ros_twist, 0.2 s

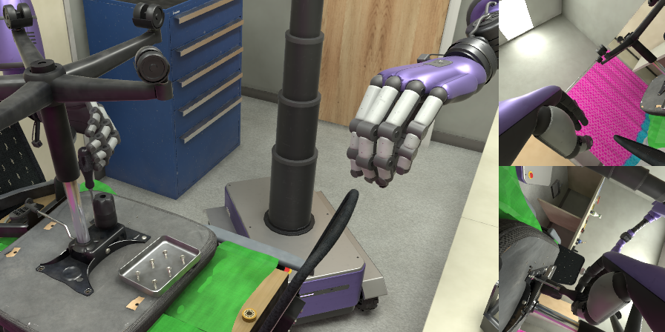R 427 -733 905, 98 -3 -20, 5 99 10, 26, tips 26 55 217, 36 106 219, 7 109 219, -22 104 212, -48 107 191. L 951 -256 1123, 31 -46 -83, -19 83 -53, 30, tips 26 -54 218, 37 -110 219, 7 -110 219, -22 -111 213, -48 -115 191. Camera 1647 -705 1605, -81 26 -52, 29 96 2

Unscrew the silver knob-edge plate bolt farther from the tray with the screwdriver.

right_twist: {linear: {x: 0.000, y: 0.000, z: -0.002}, angular: {x: -0.01, y: -0.01, z: 0.05}}
right_gripper: {position: 0.012}
right_thumb: {thumb_x: 0.000, thumb_y: 0.000, thumb_z: 0.000}
right_index: {index_x: 0.000, index_y: 0.000, index_z: 0.000}
right_middle: {middle_x: 0.000, middle_y: 0.000, middle_z: 0.000}
right_ring: {ring_x: 0.000, ring_y: 0.000, ring_z: 0.000}
right_little: {little_x: 0.000, little_y: 0.000, little_z: 0.000}
left_twist: {linear: {x: 0.000, y: 0.000, z: 0.000}, angular: {x: 0.00, y: 0.00, z: 0.00}}
left_gripper: {position: 0.030}
left_thumb: {thumb_x: 0.000, thumb_y: 0.000, thumb_z: 0.000}
left_index: {index_x: 0.000, index_y: 0.000, index_z: 0.000}
left_middle: {middle_x: 0.000, middle_y: 0.000, middle_z: 0.000}
left_ring: {ring_x: 0.000, ring_y: 0.000, ring_z: 0.000}
left_little: {little_x: 0.000, little_y: 0.000, little_z: 0.000}
